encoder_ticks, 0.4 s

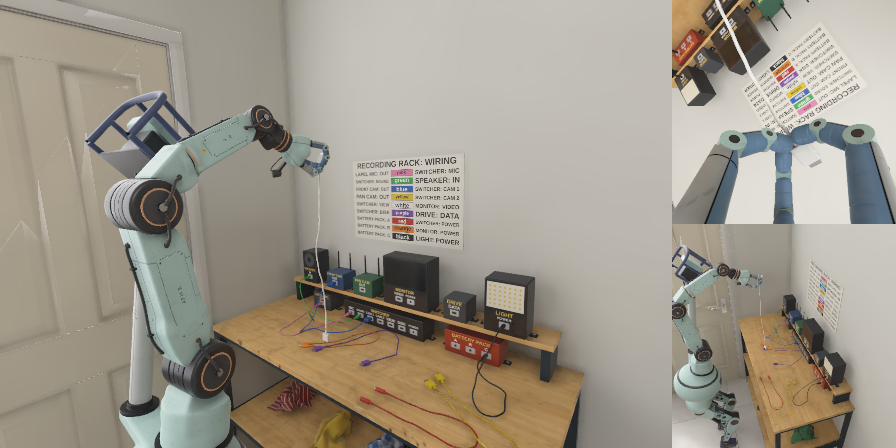R joints -12 -28 84 -17 52 -9, 407 16 645, 89 -4 -45, 43 39 81, 5, tips 0 2 132, 15 8 132, -11 6 131. Torso joints 233. Base. Camera -327 -722 628, 72 68 -15, 68 -73 -5
1916,1732,3006,1858,2645,1944,5,0,2,132,15,8,132,-11,6,131,233,0,0,2048

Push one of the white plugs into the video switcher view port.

2329,1708,2994,2381,2691,1501,1,0,5,130,10,6,129,-8,5,129,233,0,0,2048
